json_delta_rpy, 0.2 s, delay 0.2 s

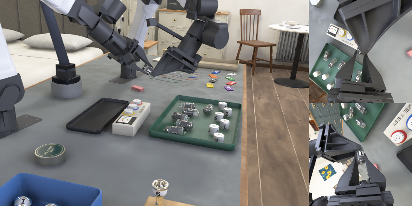R 289 23 123, 43 64 -63, -39 -50 -77, 21. L 309 29 115, -33 -47 -82, -48 83 -28, 21. Camera 695 -771 344, -40 85 -34, 90 44 4

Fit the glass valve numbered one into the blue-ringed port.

{"right": {"grip": 0.14}, "left": {"grip": 0.55}}
